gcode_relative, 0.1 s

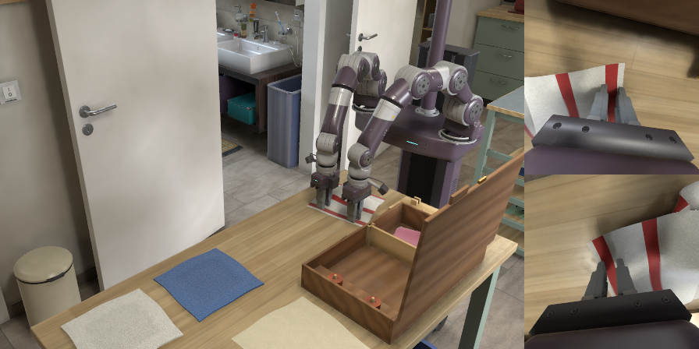R 515 -28 20, 1 0 -100, -100 1 -1, 20. L 502 92 16, 1 0 -100, 100 -1 1, 18. Base. Camera 1729 918 953, -61 -63 -47, -72 70 0

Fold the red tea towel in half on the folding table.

T1 G91 G1 X-0.1 Y0.0 Z-1.7
T2 G91 G1 X0.3 Y0.1 Z-1.7
